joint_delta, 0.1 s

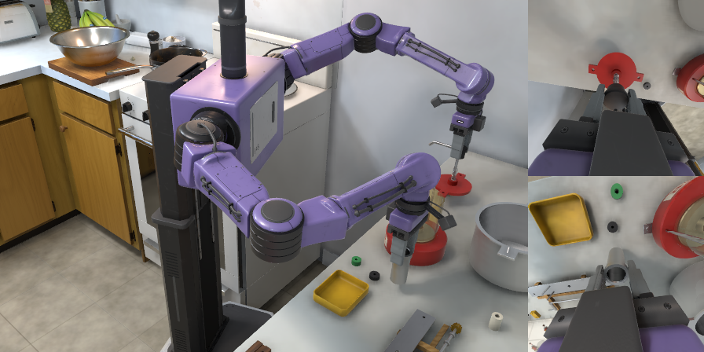R joints 80 42 99 99 46 114 38, 514 -157 933, 0 0 -100, 34 94 0, 42. L joints 119 35 46 71 -32 -90 29, 612 293 983, 0 0 -100, -35 -94 0, 40. Torso joints 745. Base. Camera 528 -1101 1662, -29 81 -51, 94 34 0

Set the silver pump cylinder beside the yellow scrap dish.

R468501498500488471513490 L502502500503500500501490 B500500500
